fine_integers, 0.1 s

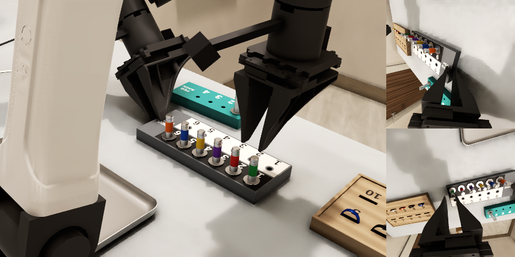R 338 -321 87, -2 2 -100, 3 100 1, 21. L 376 -132 22, -2 -69 -73, -3 73 -68, 15. Camera -74 -570 373, 67 55 -51, 66 -75 6
33818,-32129,8721,-494,-31199,-233,2091,37631,-13193,2172,291,-28949,11478,1464

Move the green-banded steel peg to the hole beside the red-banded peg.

34815,-31850,7375,-64,-31198,15,2093,37631,-13175,2162,292,-28951,11476,1345
